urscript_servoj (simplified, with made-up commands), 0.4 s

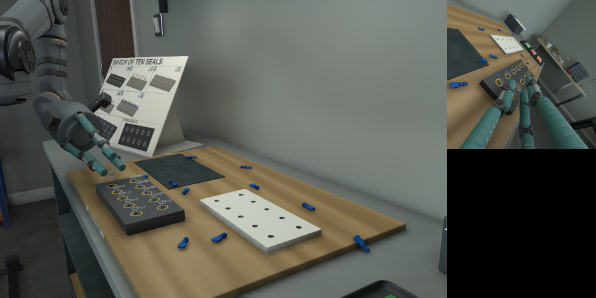R joints -3 -61 59 137 -62 71 -96, 377 -58 76, 19 -94 -29, 2 -30 95, 27. Torso joints 764. Base. Camera 223 -794 278, 47 85 -25, 87 -49 -4
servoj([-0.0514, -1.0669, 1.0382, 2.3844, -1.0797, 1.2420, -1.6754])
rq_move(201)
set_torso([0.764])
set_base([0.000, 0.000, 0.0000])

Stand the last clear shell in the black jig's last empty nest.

servoj([-0.0542, -1.0616, 1.0707, 2.3650, -1.0771, 1.2266, -1.6775])
rq_move(205)
set_base([0.000, 0.000, 0.0001])
